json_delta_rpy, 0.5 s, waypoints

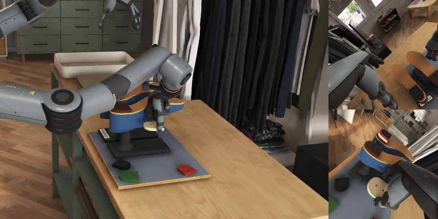R 661 -79 155, 0 -1 -100, -4 100 -2, 49, tips 17 14 124, 27 79 124, 6 79 125, -13 41 59. L 579 170 402, 0 0 -100, -100 0 0, 96, tips 17 13 122, 29 -106 123, 6 -107 125, -18 -107 121. Camera 288 -1422 729, 26 90 -36, 96 -26 7

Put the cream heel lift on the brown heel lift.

{"right": {"position": {"x": -25.8, "y": 51.8, "z": 74.9}, "rotation": {"roll": -0.1, "pitch": 0.3, "yaw": 3.8}, "grip": 0.36, "thumb": {"thumb_x": 0.2, "thumb_y": 7.0, "thumb_z": -0.7}, "index": {"index_x": 0.0, "index_y": -2.9, "index_z": -0.3}, "middle": {"middle_x": 0.0, "middle_y": -3.2, "middle_z": -1.1}, "ring": {"ring_x": 0.1, "ring_y": 0.0, "ring_z": -0.1}}, "left": {"position": {"x": -0.3, "y": 0.2, "z": 0.3}}}
